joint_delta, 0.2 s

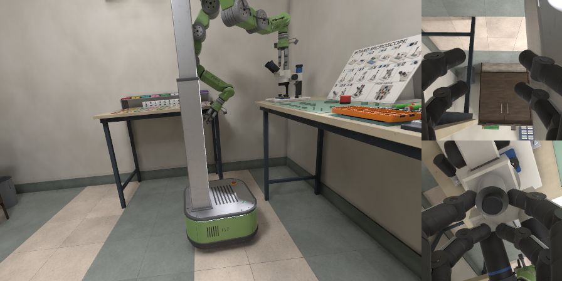R joints -36 23 50 33 130 134 -76, 517 122 1058, 0 0 -100, -46 -89 0, 25, tips 18 -20 147, 18 21 147, -18 11 144, -18 -9 144. L joints -9 -34 3 84 142 118 -127, -12 205 732, -67 8 -74, -11 -99 0, 50, tips 18 33 147, 18 -33 147, -18 -33 147, -18 33 147. Torso joints 846. Base. Camera -150 -1167 943, 11 96 -26, 99 -14 -8

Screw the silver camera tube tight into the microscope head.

R499539431537488516765485t500503499i500494499m500504501r500495502 L500500500500500501499501t500500500i500500500m500500500r500500500
